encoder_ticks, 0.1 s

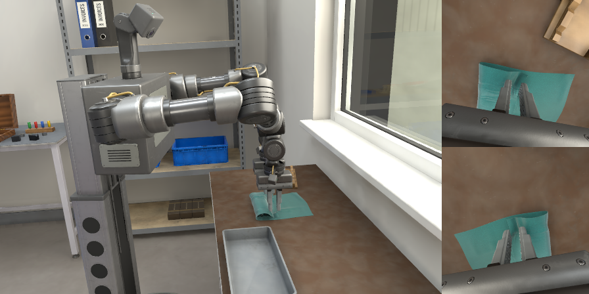R joints 98 3 -118 93 -62 6 82, 502 -51 35, 0 0 -100, -99 -13 0, 16. L joints 98 9 -118 100 -63 3 97, 490 87 35, 0 0 -100, 99 13 0, 16. Torso joints 703. Base. Camera 447 -1153 581, -10 95 -29, 99 9 -5
3164,2085,700,3110,1347,2119,2983,16,3161,2151,711,3183,1332,2086,3149,16,703,0,0,2048

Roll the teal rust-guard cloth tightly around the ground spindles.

3160,2077,695,3074,1350,2133,2959,16,3160,2148,704,3154,1338,2097,3126,16,703,0,0,2048
